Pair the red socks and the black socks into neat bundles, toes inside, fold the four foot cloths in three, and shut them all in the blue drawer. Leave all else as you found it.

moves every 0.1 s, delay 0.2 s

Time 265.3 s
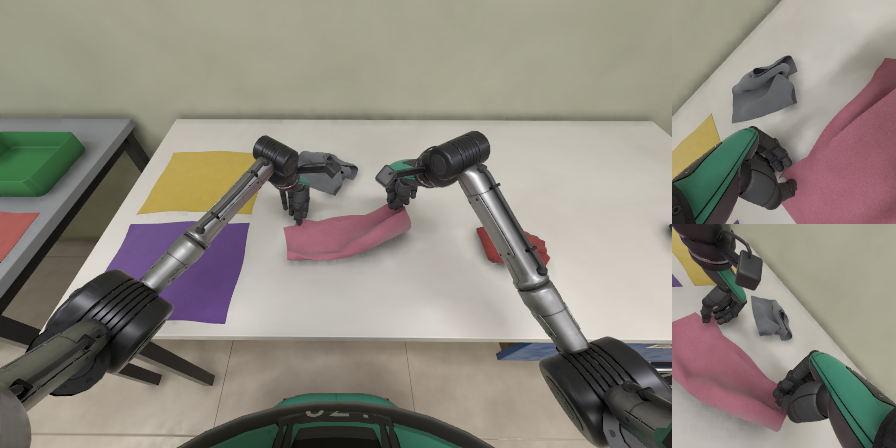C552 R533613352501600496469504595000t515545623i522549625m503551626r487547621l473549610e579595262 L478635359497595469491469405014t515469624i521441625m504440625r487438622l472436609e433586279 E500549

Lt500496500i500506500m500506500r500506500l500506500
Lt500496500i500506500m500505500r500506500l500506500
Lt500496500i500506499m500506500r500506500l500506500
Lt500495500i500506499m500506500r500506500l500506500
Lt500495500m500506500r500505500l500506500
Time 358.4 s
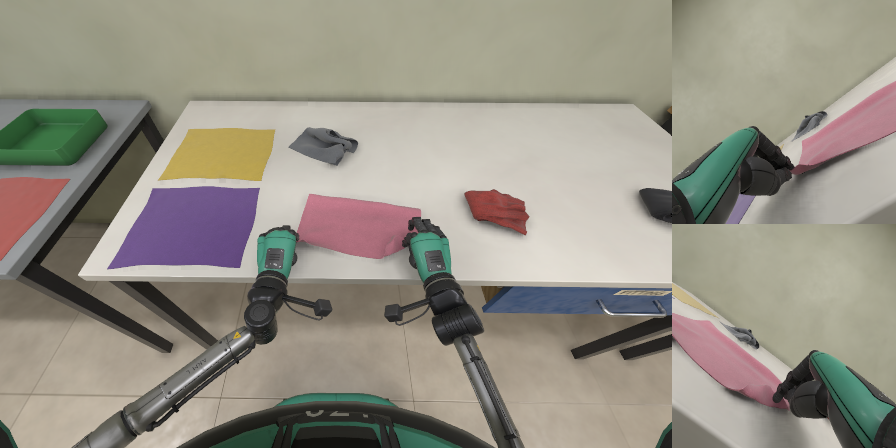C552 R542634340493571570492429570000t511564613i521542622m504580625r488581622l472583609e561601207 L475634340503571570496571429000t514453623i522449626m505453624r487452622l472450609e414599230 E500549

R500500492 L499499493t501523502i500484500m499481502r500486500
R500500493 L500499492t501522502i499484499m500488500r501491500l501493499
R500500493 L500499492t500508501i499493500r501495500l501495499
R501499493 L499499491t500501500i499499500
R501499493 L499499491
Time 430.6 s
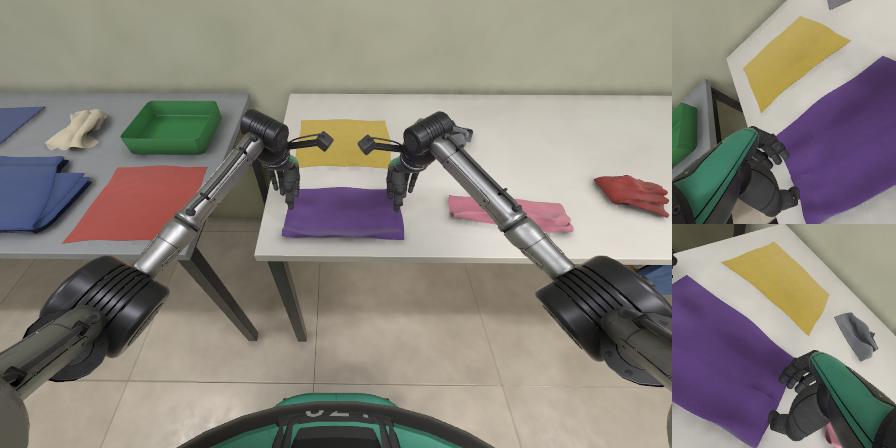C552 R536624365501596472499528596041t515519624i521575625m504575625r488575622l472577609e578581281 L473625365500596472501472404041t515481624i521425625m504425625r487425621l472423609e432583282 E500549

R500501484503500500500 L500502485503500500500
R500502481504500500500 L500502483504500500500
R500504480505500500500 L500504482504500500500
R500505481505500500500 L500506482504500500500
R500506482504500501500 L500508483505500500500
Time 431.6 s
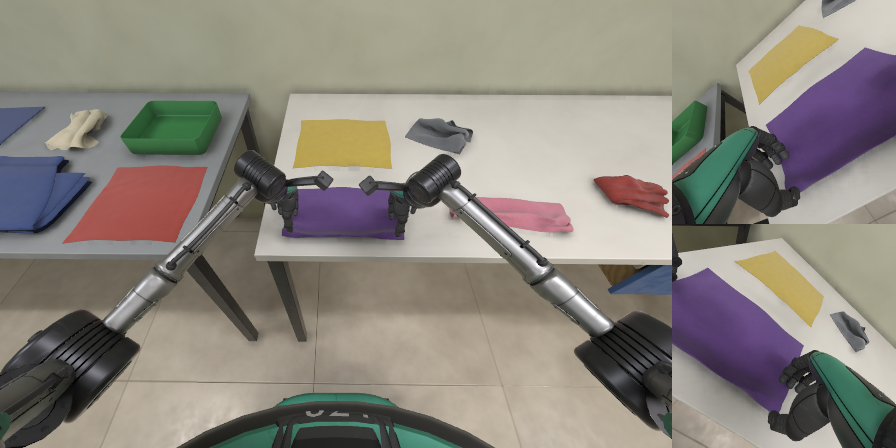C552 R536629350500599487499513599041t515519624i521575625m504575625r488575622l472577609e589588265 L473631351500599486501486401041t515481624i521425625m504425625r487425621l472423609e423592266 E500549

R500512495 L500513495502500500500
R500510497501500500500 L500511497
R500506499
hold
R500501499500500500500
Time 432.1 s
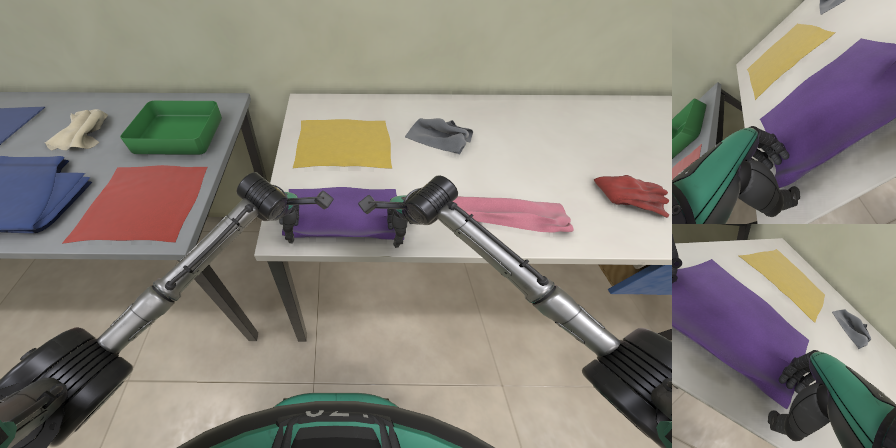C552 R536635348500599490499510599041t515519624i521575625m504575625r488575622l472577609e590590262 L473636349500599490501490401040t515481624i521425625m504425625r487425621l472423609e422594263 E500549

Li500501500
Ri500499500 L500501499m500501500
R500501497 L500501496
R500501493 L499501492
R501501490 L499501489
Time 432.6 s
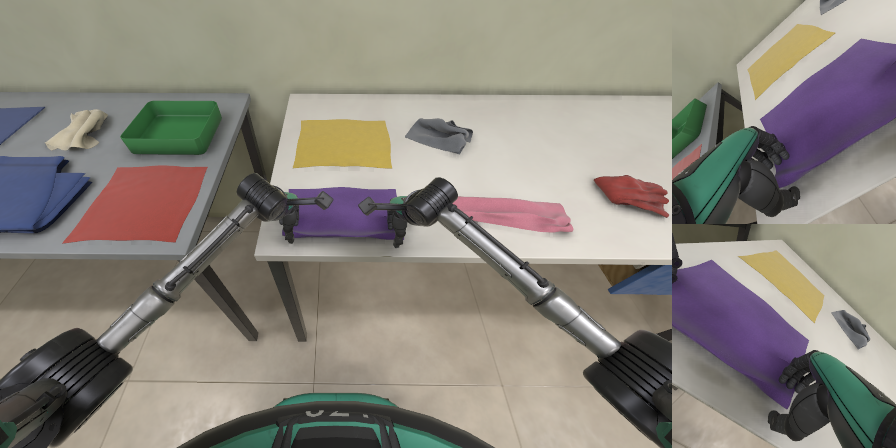C552 R536635347500600490499510600040t515519624i521574625m504575625r488575622l472577609e590590261 L473636348500599490501490401040t515481624i521426625m504426625r487425621l472423609e422594262 E500549

R501501488 L499501488
R500501487 L500501486
R500501487m501500501 L500502485
R501501485500500500500 L500502482501500500500m500500501
R501501482502500500500 L500502480502500500500
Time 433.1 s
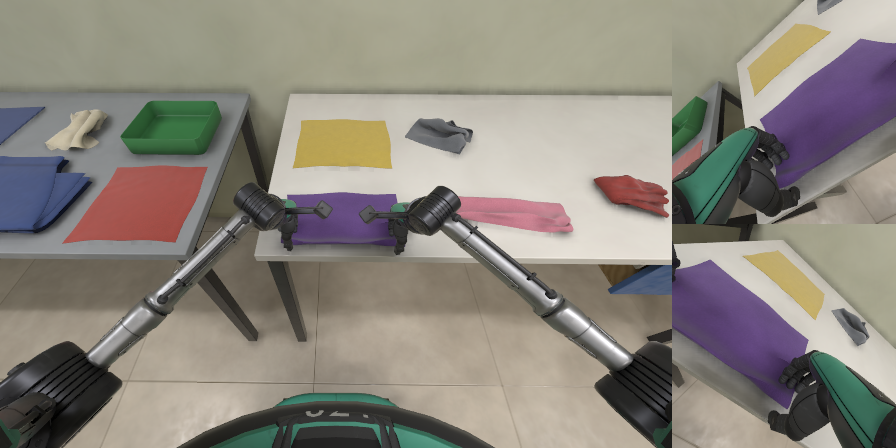C552 R536635342500600490499510600040t515519624i521574625m504575625r488575622l472577609e592590258 L473636342500600490501490400040t515481624i521426625m504426625r487425621l472423609e419595258 E500549

R500502481502500500500 L500502479502500500500m500499501
R500502482503500500500 L500503480502500500500m500499500e489500485
R500503485505500500500m499499500 L500503484505500501500
R500503488507500500500 L500504488507500500500
R500503490508500501500i500501500 L500504490508500500500
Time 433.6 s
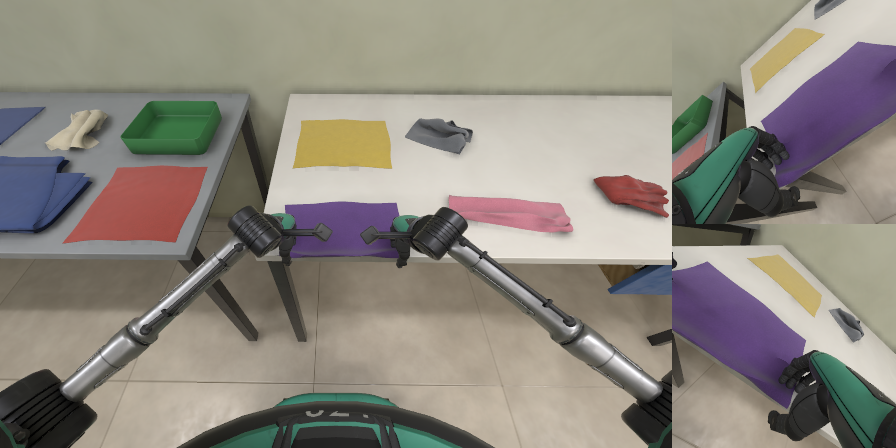C552 R536635334501600497499503600040t515519624i521574625m505575626r488575622l472577609e597590250 L473636333500600497501497400040t515481624i521426625m504425625r487425621l472423609e414596250 E500549

R500503492509500501500 L500504491509500500500i501500500
R500504494510500500500 L500504493510500500500
R500504495510500500500e505498486 L500504494510500500500
R500504495511500500500e505498486 L499505495511500500500m500501500
R500504496511500500500 L499505496511500500500i499500500
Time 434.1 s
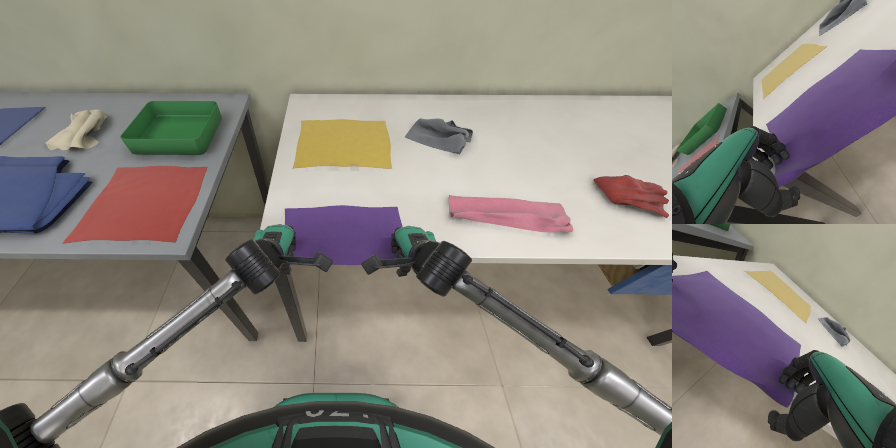C552 R536636331500599514499486599041t515519624i521575625m504575625r488575622l472577609e600590242 L473637330500599514501514401041t515481624i522426625m504424625r487425621l472423609e411596241 E500549

R500504497511501500500 L500505497511500500500m500502500
R500504497511501500500 L500505497511500500500
R500504498512500500500 L500505498511500500500
R500504498512500500500 L500504498511500500500m500503500
R500504499511500501500 L500504498511500500500
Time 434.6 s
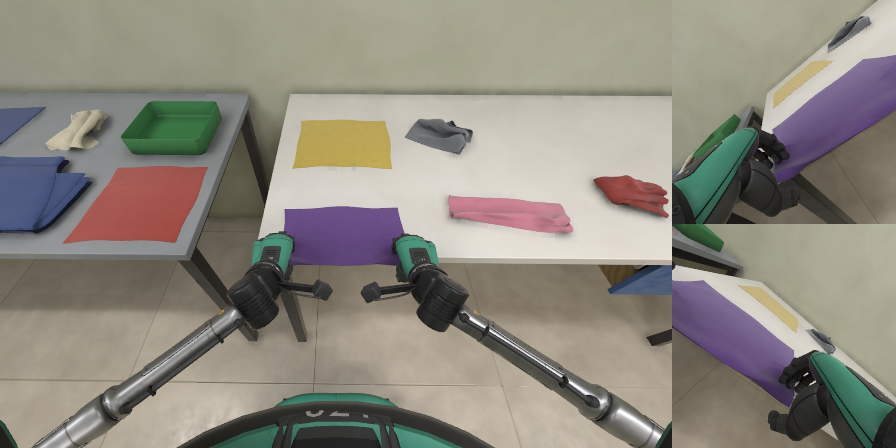C552 R536638330500593536499464593041t515519624i521575625m504575626r488575622l472577609e600591234 L473639329500593536500536407041t515481624i521425625m504425625r487425621l472423609e410596233 E500549

R500503500511500501500 L500504499512500500500
R500503500512500500500 L500504500512499500500
R500503500512500500500 L500504500511499500500
R500503500511500500500m501500499 L499503500511500500500
R500503500511500500500 L499504500511500500500e502501495
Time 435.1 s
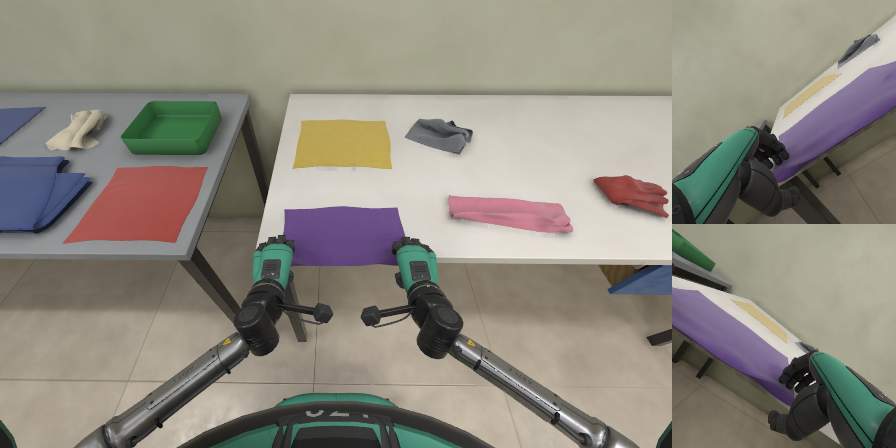C552 R536639330500585553499447585040t515519624i521575625m504574626r488575622l472577609e598592227 L473640329499585553501553415040t515481624i521425625m504426625r487425621l472423609e412598226 E500549

R500503500511500500500m500501500e495503495 L500503500511500500500
R500502500511500500500 L500503500511500500500
R500502501510500500500 L500503501510500500500m499500500
R500503500509501500500 L500503501510500500500
R500503501509501500500 L500502501509500500500
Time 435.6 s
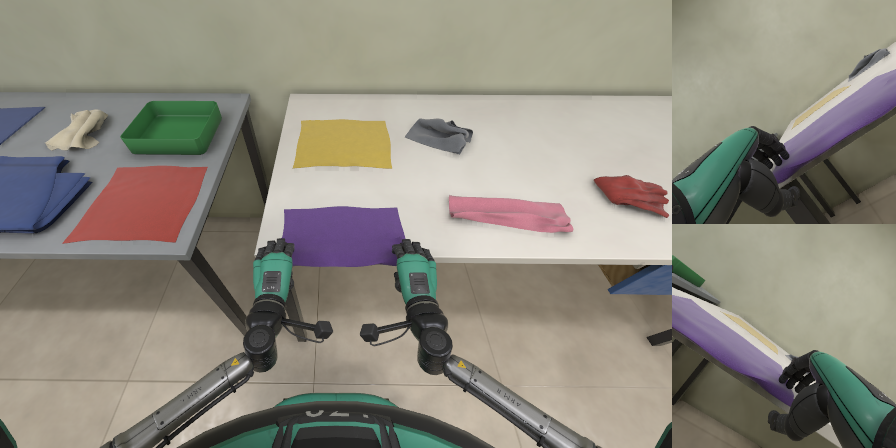C552 R536640331500573568499432573041t515519624i521575625m504575625r488575622l472577609e595594224 L473641330499573568500568427039t515481624i521425625m504427625r487425621l472423609e414598224 E500549

R500503501509500500500 L500502501509500500500m500499500
R500502501509500500500 L500502501509500500500
R500502501508500500500 L500502501508500500500m501499500
R499502501508500500500 L501502500507500500500
R500502500507500500500 L500501501507500500500
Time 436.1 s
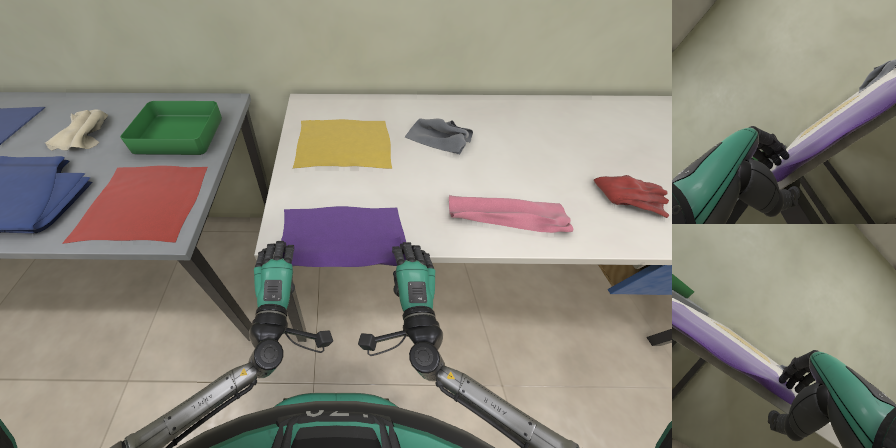C552 R536641331500561579500421561041t515519624i521575625m504575625r488575622l472577609e593596225 L473642331499561579500579439040t515481624i521425625m504426625r487425621l472423609e415599226 E500549

R500501500506500500500 L500501501507500500500
R500501501506500500500 L500502501506500500500
R500501501505500500500 L500502500505500500500
R500501501504500500500 L500501500504501500500
L500500500
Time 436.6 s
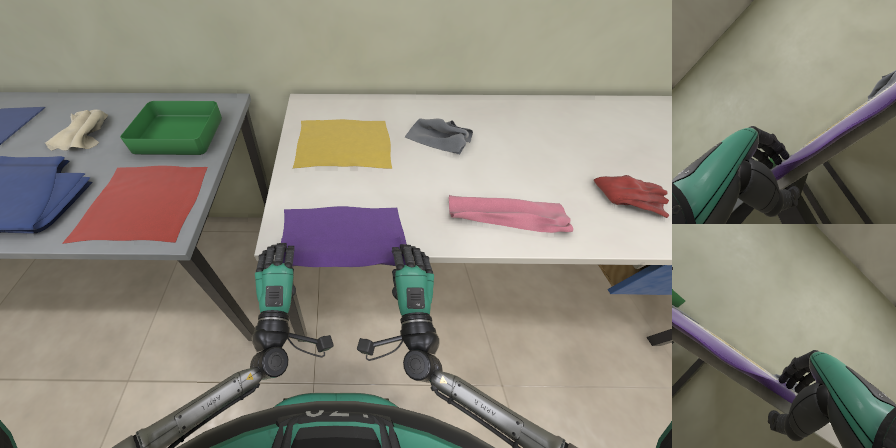C552 R536641332500551586500414551041t515519624i521575625m504575625r488575622l472577609e591597227 L473643331499551586500586449040t515481624i521425625m504426625r487425621l472423609e417600229 E500549

L500500500501500500500
L500500500
hold
Rt500502500i500498500m500497500r500497500l500498500 L500499500t500497500i500503500m500503500r500502500l500504500
R500498499t500505500i500496500m500495500r500495500l500496500 L500498499t500495500i500505500m500505500r500504500l500506500
R500496498i500496500m500495500r500495500 L500496499t500495500i500505500m500505500r500504500l500506500
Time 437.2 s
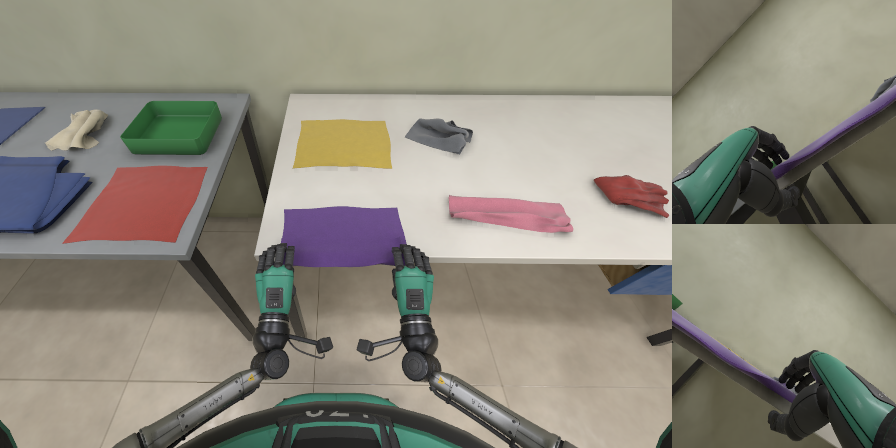C552 R536641332500550586500414550041t515519624i521575625m504574625r488575622l472577609e590597228 L473643331500550587500587450040t515481624i521426625m504426625r487425621l472423609e417600229 E500549

R500495498t500504500i500496500m500495500r500495500l500496500 L499495498t500496500i500505500m500505500r500504500l500505500
R500495498t500504500i500496500m500495500r500495500l500495500 L499495498t500496500i500505500m500505500r500504500l500505500
R500495498t500504500i500496500m500495500r500495500l500495500 L500495498t500496500i500505500m500505500r500504500l500505500
R500496499t500504500i500496500m500495500r500495500l500495500 L500495499t500496500i500505500m500505500r500504500l500505500
R500495499t500504500i500496500m500495500r500495500l500494500 L500495499t500496500i500505500m500505500r500504500l500505500
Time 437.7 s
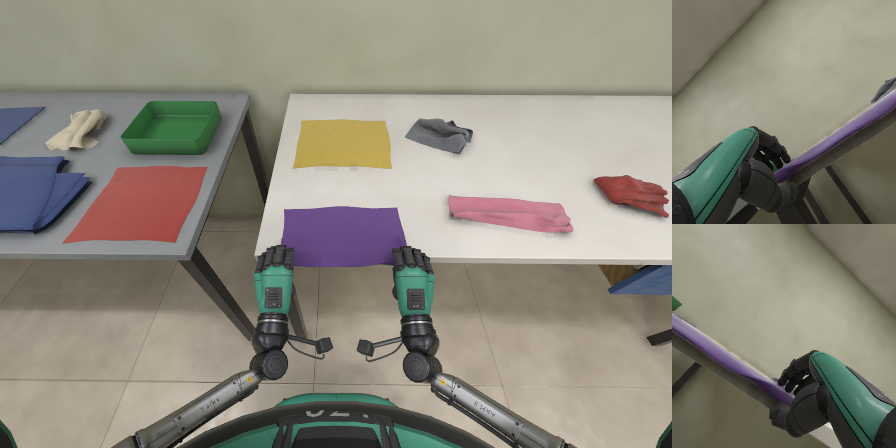C552 R536639331500550586500414550027t515526624i521568625m504566625r488566622l472570610e592596227 L473641331500550587500587450025t515474624i521434625m504434625r487432621l472433609e416599228 E500549

R500495498t500504500i500496500m500495500r500495500l500494500 L500495498t500496500i500505500m500505500r500504500l500505500
R500495498t500504500i500495500m500495500r500495500l500494500 L500495498t500496500i500506500m500505500r500504500l500505500
R500496498t500504500i500495500m500495500r500495500l500494500 L500495498t500495500i500506500m500505500r500504500l500505500
R500497499t500504500i500495500m500495500r500495500l500494500 Lt500495500i500506500m500505500r500504500l500505500
Rt500504500i500495500m500495500r500495500l500494500 Lt499495500i500506500m500505500r500504500l500505500
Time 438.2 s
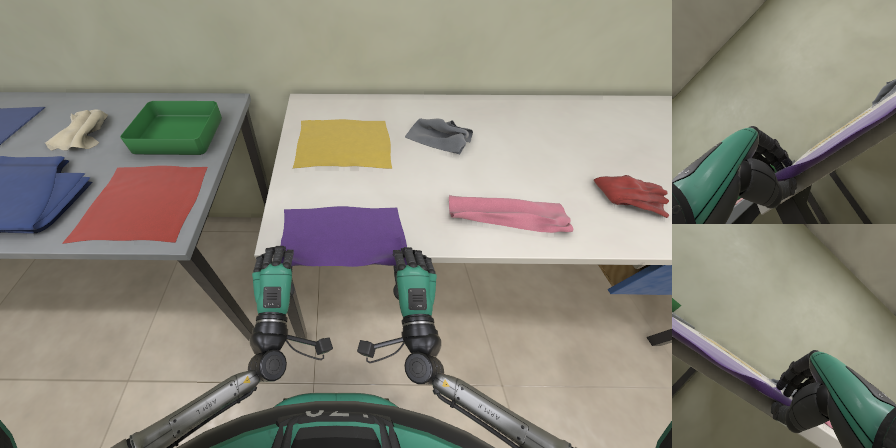C552 R536637331500550586500414550013t515532624i521561625m504558625r488559622l472561610e593596226 L473638330500550587500587450011t515468625i521442626m504442625r487438621l472441609e415599227 E500549

Rt499505500i500495500m500495500r500495500l500494500 Lt499495500i500506500m500505500r500504500l500505500
Rt499505500i500495500m500495500r500494500l500494500 Lt500495500i500507499m500506500r500504500l500505500
Rt500505500i500495500m500494500r500494500l501495499 Lt500493499i500507498m500507499r500504500l500505500
Rt500506499i500494499 Lt501488497i499509497m500504498r500507500
Rt500508500i500493499 Lt503473489i498517493m501508495r500508500
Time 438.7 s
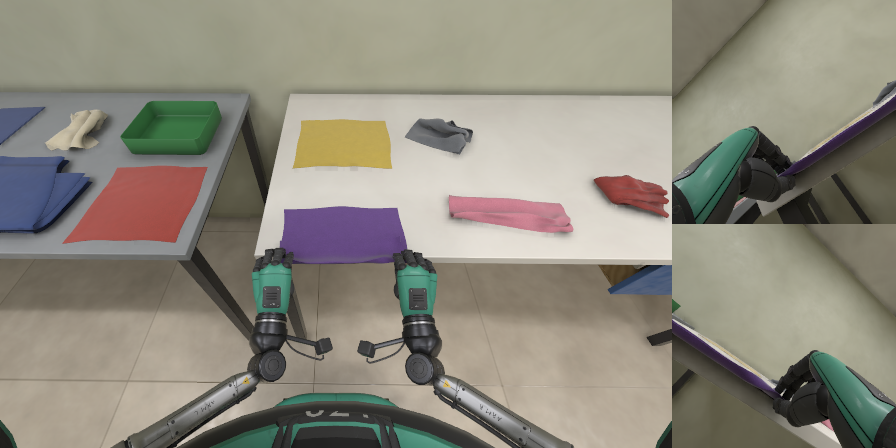C552 R536637330500550586500414550001t515537625i521555626m504552626r487550622l472551610e593596226 L473638330500550587500587450003t514465626i521447626m504448627r487445621l472449609e414599227 E500549

Rt501510497m500495497 Lt506460480i497524488m501511493
Rt502526490i499486495m501490495 Lt506458477i497527487m501513493
Rt504540479i497478490m502486492
Rt505544475i497476488m502485491
Rt505544476
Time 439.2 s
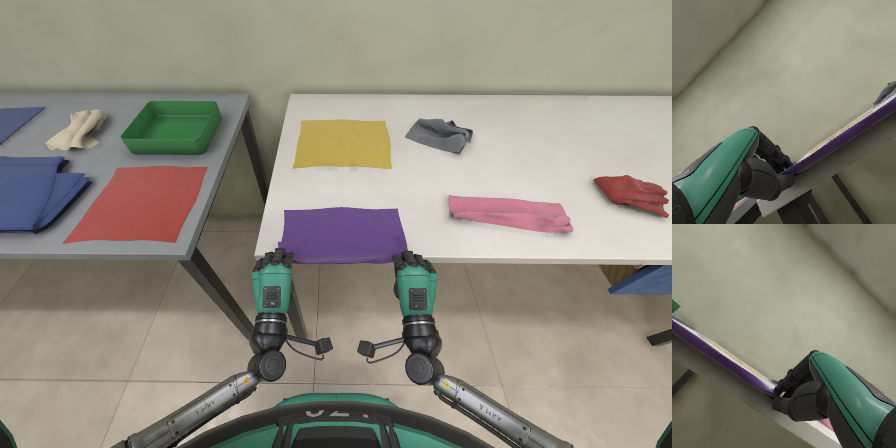C552 R536637330500550586500414550000t516537626i522551626m503551627r487547622l473549609e593596226 L473637330500550587500587450000t514462625i522447626m504449626r487453621l472451609e414599227 E500549

Rm504485492
hold
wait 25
R500497501498500500500 L500498500497500500500
R501493502495500500500 L500495501494500500500
R501490502493500500500 L500492502493500500500
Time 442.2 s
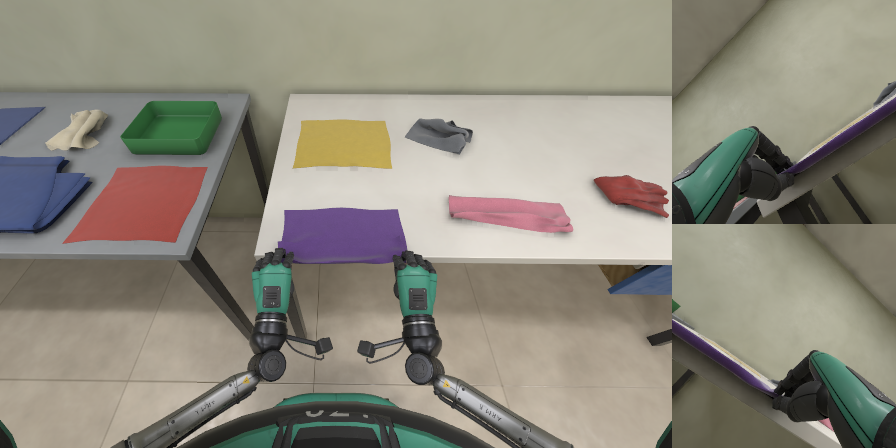C552 R536637330500550586500414550000t516538626i521551626m502551627r487547622l473549609e593595225 L473637330500550587500587450000t514462625i522447626m504448626r487453621l472451609e414599227 E500549

R500490502492500500500 L500489503492500500500
R500489503491500500500 L500488504491500500500
R500488504490500500500 L499488505490500500500
R500488505490500500500 L499489506489500500500
R500488507489500500500 L500489507489500500500
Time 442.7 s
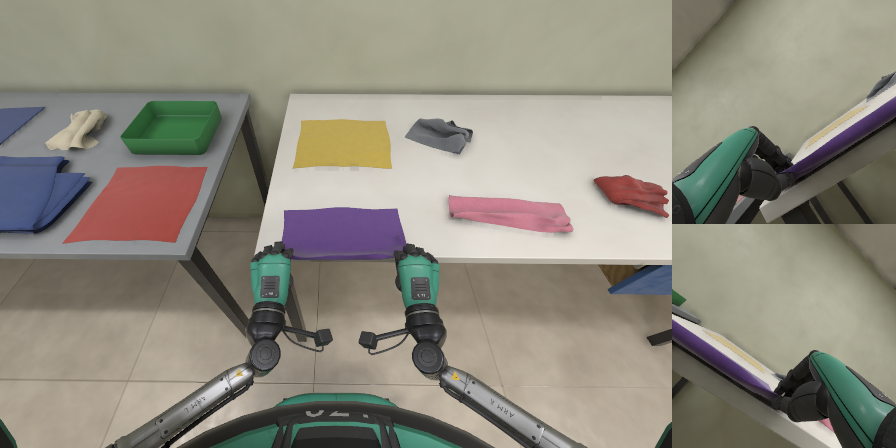C552 R536631332500564577500423564000t516538626i521551626m503551627r487547622l473549609e595594223 L473632331500564577500577436000t514462625i522447626m504448626r487453621l472451609e413597224 E500549

R500488508488500500500 L500488508488499500500
R500488510487500500500 L500488509487500500500
R500489511486500500500 L500489510486500500500
R500491511486500500500 L500490512486500500500
R500492512485500500500 L500491512485500500500
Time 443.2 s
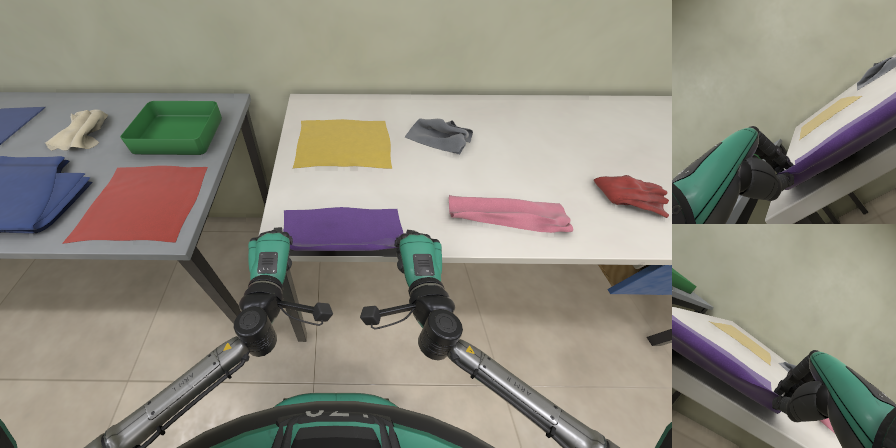C552 R536627335500577563500437577000t516538626i521551626m503550627r487547622l473549609e597593227 L473628334500578563501563422000t514462625i522447626m504448627r487453621l472451609e412598227 E500549

R500492512485500500500 L500491512485500500500
R500493513485499500500 L500492512485500500500
R500494513484499500500 L501493513484500500500
R500494514484500500500 L501494514484501500500
R500495514484500500500 L500494515484501499500
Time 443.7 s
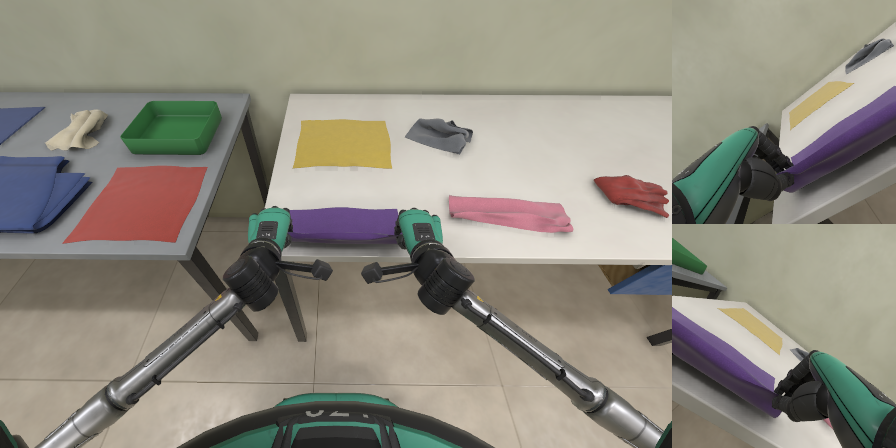C552 R536623341500591541499459591000t517538626i521551626m503550627r487547622l473549609e598592240 L473624340499591541501541409000t514461625i522447626m504448627r487453621l472451609e414598240 E500549

R500496515484500500500e494496532 L500496515484500499500
R500497516485500500500e492495532 L500497515485500500500
R500498516485500500500 L501498515485500500500
R500500516485500500500 L500499516485500500500
R500502516485500500500 L500501516485500500500
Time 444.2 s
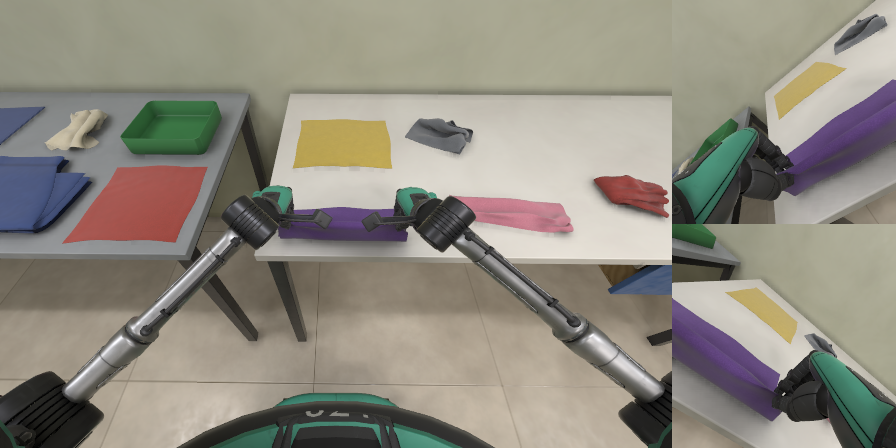C552 R536622348500599511499489599000t517538626i521551626m503550627r487547622l473549609e593590256 L473623348500599511501511401000t514461625i522447626m504448627r487453621l472451609e419596255 E500549

R500503516486500500500 L500503516486500500500
R500503516487500500500 L500504516486500500500
R500504516487500500500 L500504516487500500500
R500505515488500500500 L501504515488500500500
R500507514488500500500 L501506514489500500500
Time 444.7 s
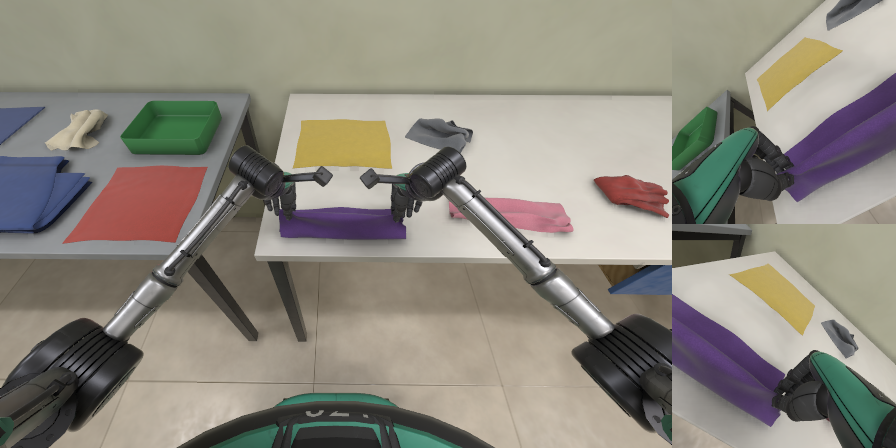C552 R536623356500599485499515599000t518539625i521552626m503549626r487547622l473549609e585587270 L473624355500599484501484401000t514461625i522447626m504448627r487453621l472451609e427591270 E500549

R500508513489500500500 L500508513489500500500
R500510513490500499500m502489493 L500510512490500500500
R500511512492500499500 L500511511491500500500
R500511510492500500500 L500511510492500500500
R500510509493500500500 L500509509493500500500
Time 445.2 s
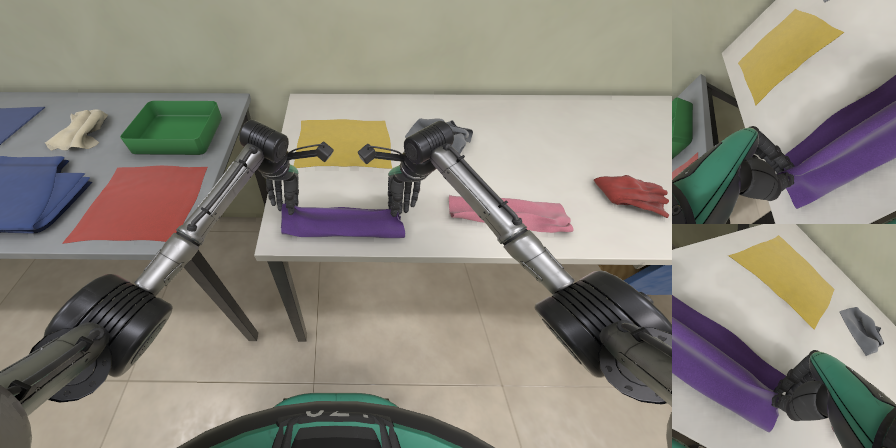C552 R536628361501594467499533594000t519540625i521553626m504547626r487547622l473549609e576582281 L473629361500594467501467406000t514461625i522447626m504448627r487453621l472451609e435585280 E500549

R501508507495500500500 L500508507495500500500
R501504504 L500505504497500500500
R500501501499500500500
hold
hold
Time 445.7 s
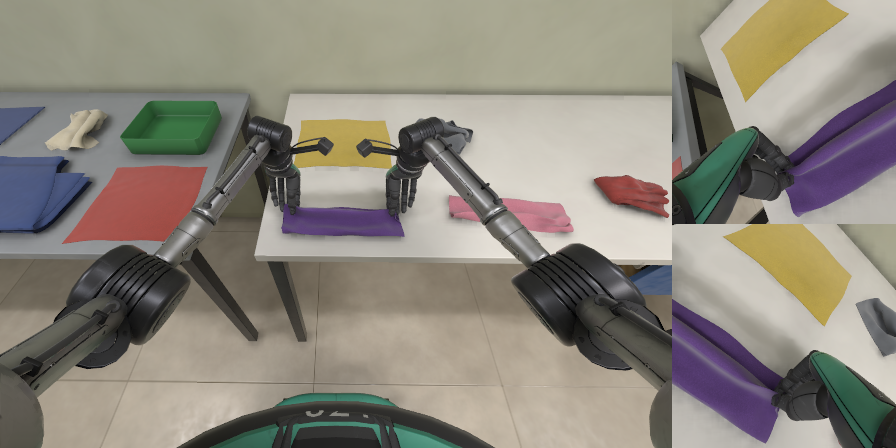C552 R536632364500591458499542591000t519540625i521553626m504547626r487547622l473549609e571579285 L473633364500590457501457410000t514461625i522447626m504448627r487453621l472451609e439581285 E500549

hold
R500500502 L500500501
R500500505 L500500503
R500500506 L500500504
R500501505 L500500503
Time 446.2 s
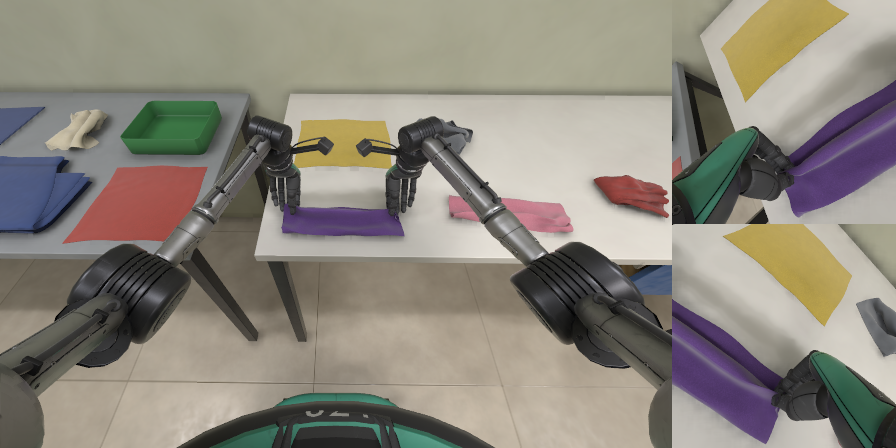C552 R536632365501591458499542591000t519540625i521553626m504547626r487547622l473549609e570579286 L473633364500591457501457410000t514461625i522447626m504448627r487453621l472451609e439580286 E500549

R500501503
hold
R500499500 L500499500
hold
Rt502540477 Lt506461478i497526487
Rt500527486i499485493m500498496r499507501l498506502 Lt504473487i498515493m500505495r500493501l498494501
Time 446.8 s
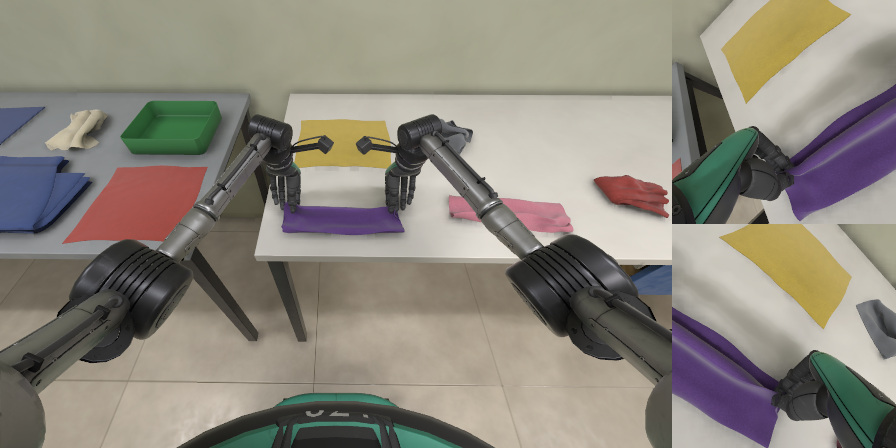C552 R536632367501591458499542591000t519540625i521553626m504547626r487547622l473549609e569578287 L473633366500591458501458409000t514461625i522447626m504448627r487453621l472451609e440580286 E500549

R500500501t497500497i500507500m499512501r499516501l498518502 L500500501t502499497i500496498m500489498r499483502l498483502
Rt496480500i499518499m500523502r499524500l500524500 Lt501518500i500481499m500481499r498475500l499476500
Rt496475500i499519499m500526501r500516499l501516499 L500499501t501523501i500480499m501484499r500482499l502481499
R500499500i499515499r501509499 L500499501m500487500r502489499l502489499
R500499501t499493500i500506500m500506499r501506499l501505499 Lt500508500m500494500r502495500l502495499
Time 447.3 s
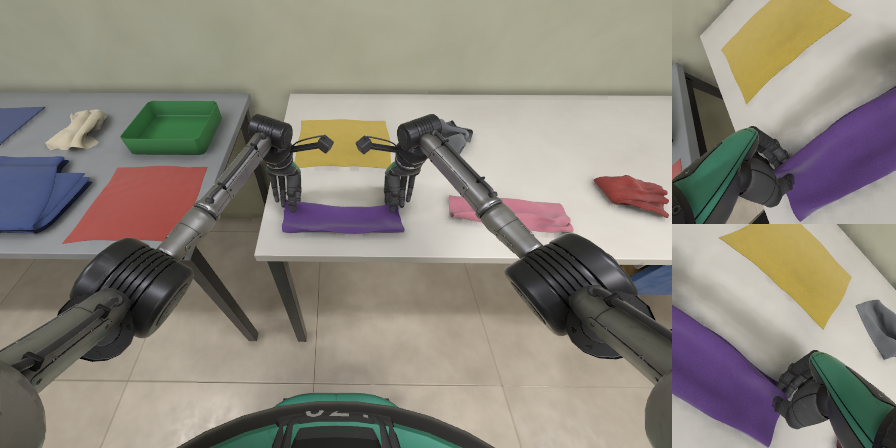C552 R536632367501591458499542591034t515522624i521571626m504572626r487570622l472572610e569578287 L473633366500591458501458409034t515477624i521428625m504429625r486429622l472427610e440579286 E500549

L500500501t500501500i500499500m500498500
R500500500
Rl500501500 L500500500
hold
R500499500 L500499500
R500497504 L500497504
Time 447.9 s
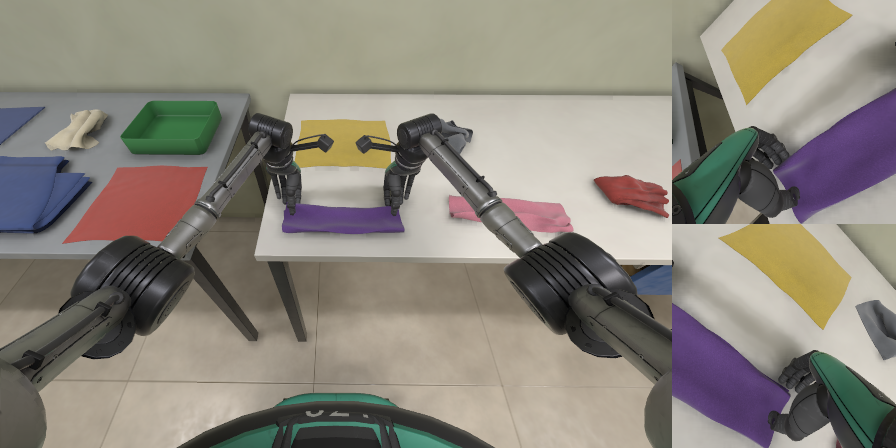C552 R536632368501591458499542591041t515519624i521575626m504575625r487575621l473577609e569577287 L473633366500591457501457409040t515481624i521425625m504426625r488425622l473423609e441579287 E500549

R500494509 L500494508
R500491509502500500500 L500491509502500500500
R500489507505500500500 L500489508505500500500
R500488503508500500500 L500488504508500500500
R500487501510500500500 L500487502510500500500
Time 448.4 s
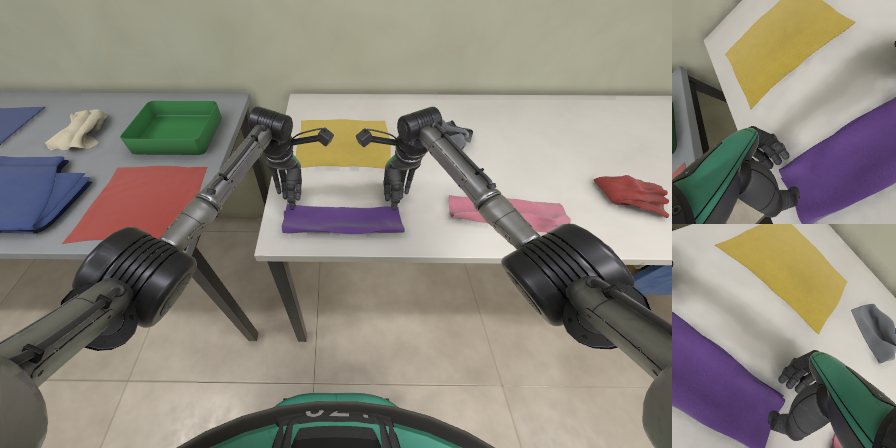C552 R536629371501592460499540592041t515519624i521575626m504574625r487575621l473577609e568576289 L473630370500592460501460408040t515481624i521425625m504426625r488425622l473423609e441577288 E500549

R500487500510500500500 L500487500510500500500
R500488499510500500500 L500487500510500500500
R500489500510500500500 L499489501510500500500e487507491
R500490500509500500500 L499491500509500500500
R500492499507500500500 L500492499507500500500
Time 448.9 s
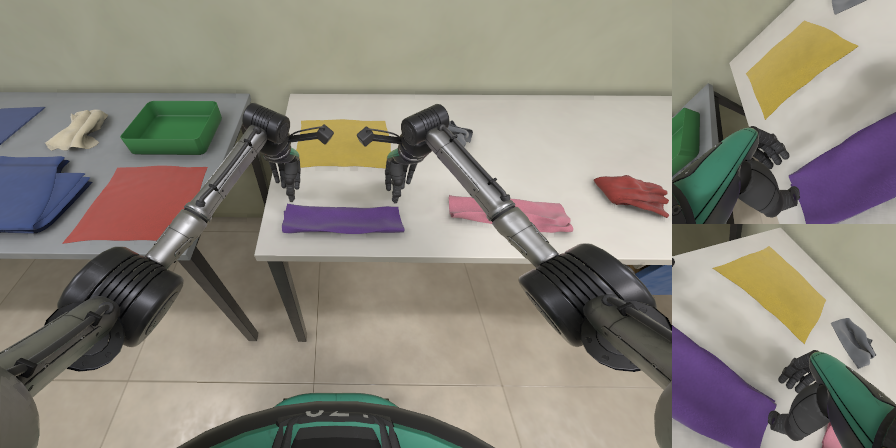C552 R536622372501598479499521598041t515519624i521575626m504574625r487575621l473577609e574580284 L473623372500598479501479402040t515481624i521425625m504426625r488425622l473423609e435582283 E500549

R500494498505500500500 L500494499505500500500
R500497499503500501500 L501496499503500500500
hold
R500500500500500500500
hold
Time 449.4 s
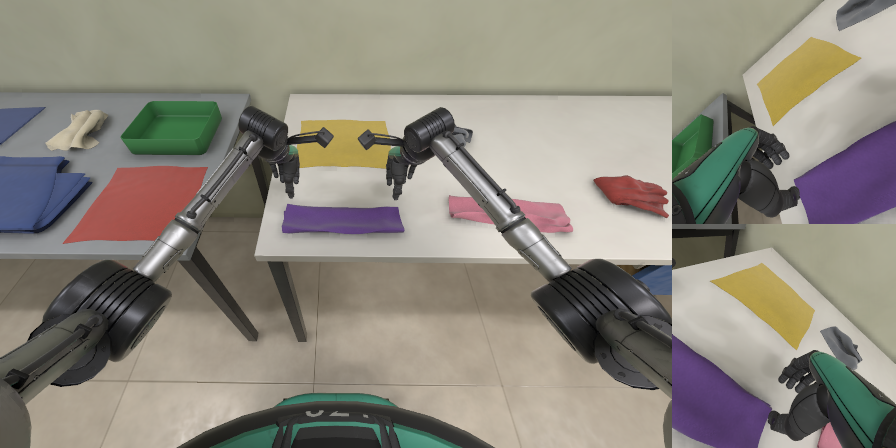C552 R536620372500599486499514599041t515519624i521575626m504574625r487575621l473577609e577582281 L473621371500599486501486401040t515481624i521425625m504426625r488425622l473423609e433584281 E500549

R499500499
R499501495501500500500 L501502495501500500500
R498504489503500500500 L502504490503500500500
R497507484504500500500 L503508486504500500500
R495509482505500500500 L504510484505500500500
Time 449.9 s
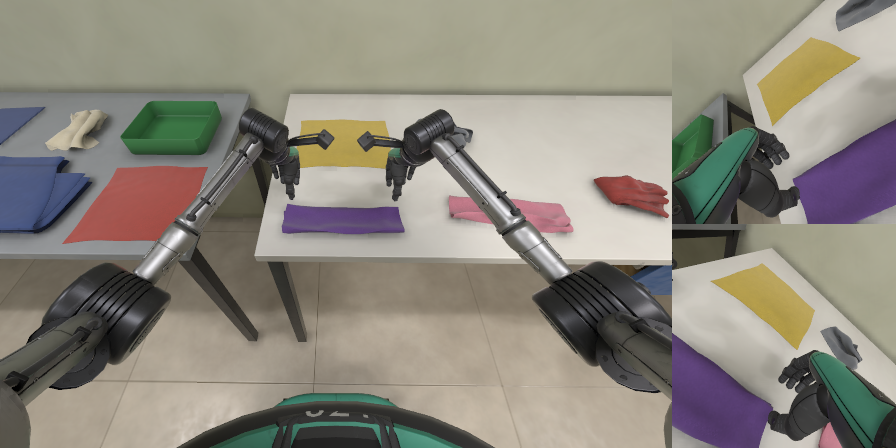C552 R535621370500599488499512599041t515519624i521575626m504574625r487575621l473577609e578583279 L474622369500599488501488401040t515481624i521425625m504426625r488425622l473423609e432586279 E500549

R495511483505500500500 L504512483505500500500
R496514484505500500500e510508484 L503514485505500500500
R497515488505500500500 L503516488505500500500
R498516491505500500500 L502517491505500500500
R498517494 L501517494
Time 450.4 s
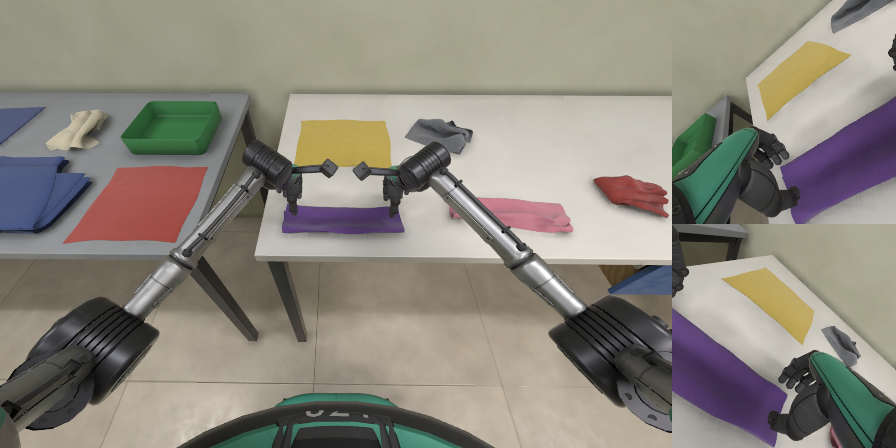C552 R533627363501600497499503600041t515519624i521575626m504574625r487575621l473577609e583588270 L475628362500600497501497400040t515481624i521425625m504426625r488425622l473423609e428592270 E500549

R499517496 L501516496
R499514498 L501514498
R500512499 L500512499
R501507499 L500507500
R501504499 L500504500500500500500m500499501
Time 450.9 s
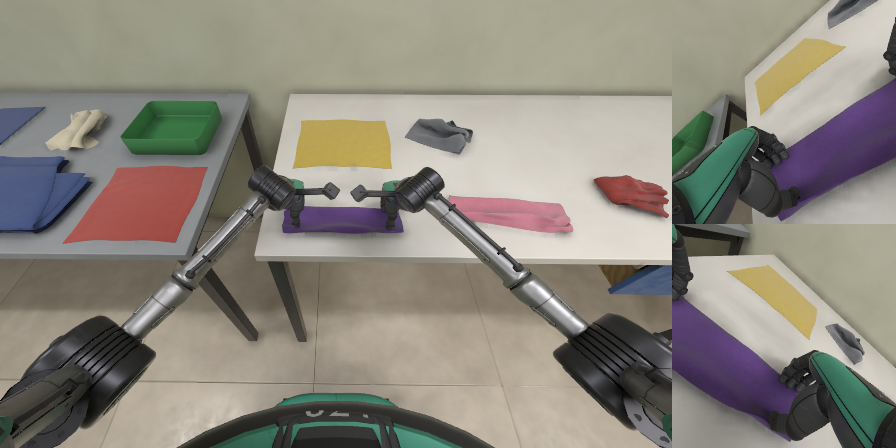C552 R532635361500600500499500600039t515520624i521574626m504574625r487575621l473577609e583590267 L476636360500600500501500400039t515480624i521425625m504426625r488425622l473423609e428594266 E500549

Lt500502501
Rt499498500i499500499
Rm500501500 Lt499503501m500498501
Rt499497500 Lm500497501
Lt499504500
R501502502 L499502501m500496501
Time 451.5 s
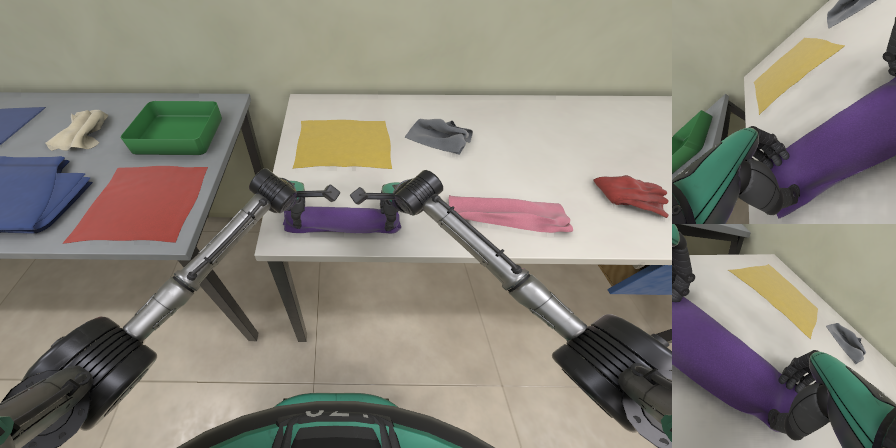C552 R532635361500600500499500600039t516520624i520574625m504574625r487575621l473577609e583591267 L476636361500600500501500400037t516479625i521426625m504427625r488425622l473423609e428594266 E500549

R501502506t498497501i501500501 L499502505t498505500
R501502510 L499502510t498505500
R501502515m499502501 L499502515m499495501
R501502518t499499500i500502500 L499501518
R501502521i500503500m499503501 L499501520m499494501
R501502522t500500499m500503501 L499501521t500499500
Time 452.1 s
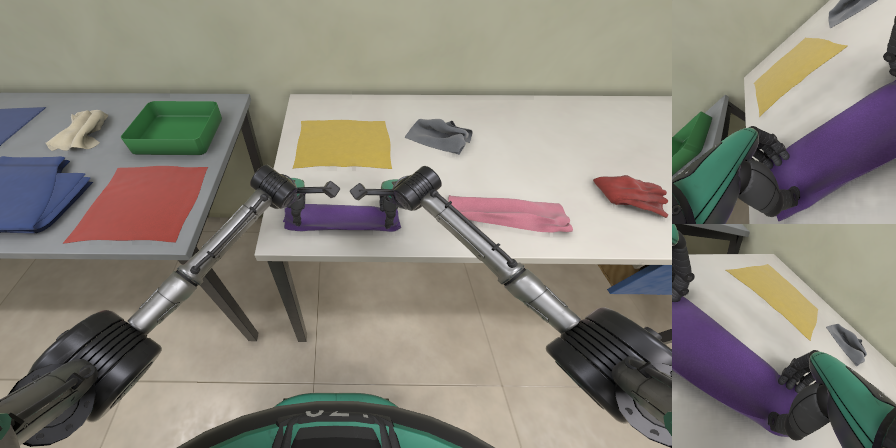C552 R532635366500600500499500600040t514518625i521572625m504574625r487575621l473577609e580589271 L476637365500600500501500400041t515482624i521426625m504427625r488425622l473423609e431592270 E500549

R501502523i500503500 L500501522m500496501r500501500
R501502523t500501500i500503501 L500501522t501494500i500503500m500500501r500506500l499505500
R501502523t501501500i500503501 L500501522t501490499i500505500m500502500
R501502522m500504501 L499501521t501488498i500506499m500503500l500505500
R501503520m500503501 L500501519t500493499i500505499m500503500r500504500l500504500
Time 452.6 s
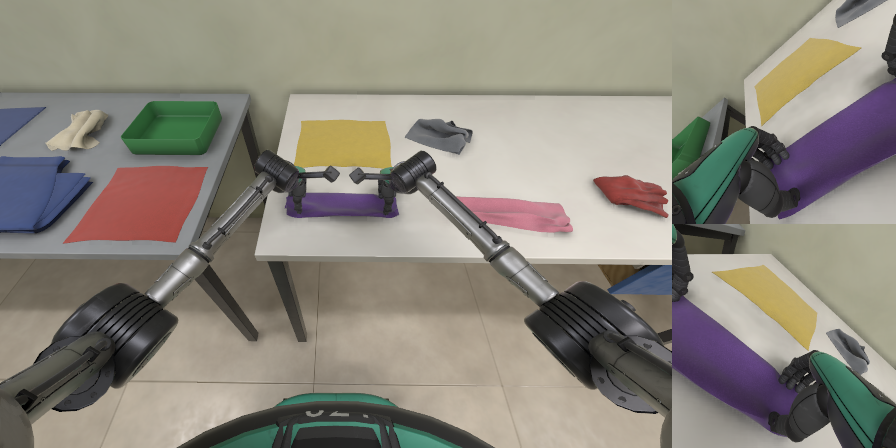C552 R532635378500600500499500600040t514519624i521574625m504574625r487575621l473577609e574586279 L476637377500600500501500400035t515478624i521428625m504428625r488430622l472427609e436587278 E500549

R501503517i500503500 L500501517t500498500r500504500l500504500
R501503514 L500501514t500502501l500504500
R501502511 L500501510i500501501m500500501r500503500
L500500506l500502500
Lr500502500l500502500
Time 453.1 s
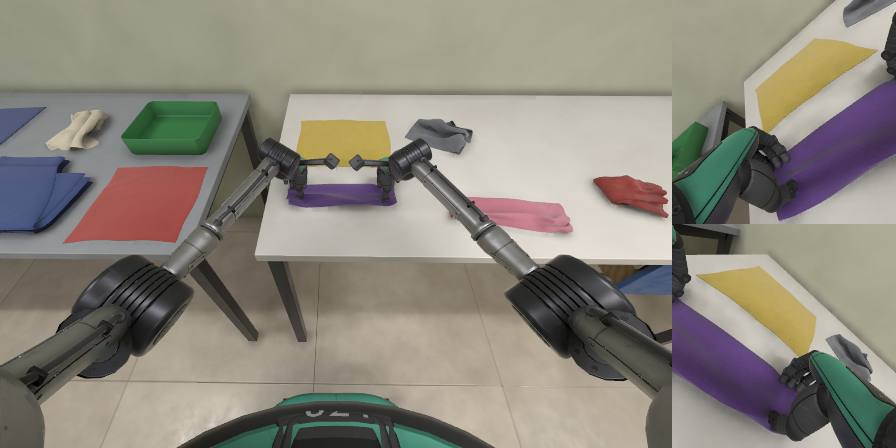C552 R532635386500600500499500600040t515519624i521575625m504574625r487575621l473577609e568582284 L476637385500600500501500400025t515472624i521432624m504432624r488434622l472433609e441583284 E500549

L500501500i500501500m500500501r500502500l500502500
Ll500502500
hold
Lr500501500l500501500
Ri500501500
